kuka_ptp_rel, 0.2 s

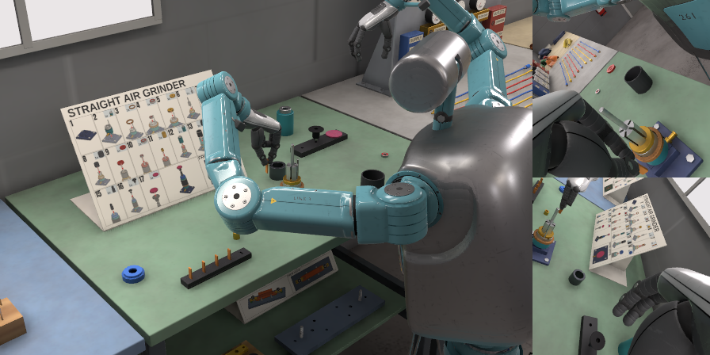R joints 144 68 -78 94 116 -95 -7, 491 -328 293, 0 0 -100, 70 71 0, 57, tips 15 11 124, 24 82 125, 6 83 125. L joints 102 27 -51 82 112 -101 -49, 534 101 150, -2 -4 -100, 38 92 -4, 0, tips 15 -41 124, 16 -54 125, 7 -44 63. Torso joints 115. Base. Camera -268 1244 861, 51 -72 -48, -82 -57 -1

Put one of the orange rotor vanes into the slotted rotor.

R: GRIP(57.3)
L: PTP_REL {A1 3.35, A2 -8.77, A3 -0.95, A4 -8.57, A5 -1.31, A6 -0.08, A7 -1.14}
L: GRIP(0.4)
L: SET_middle({middle_x 0.0, middle_y -1.1, middle_z -0.4})
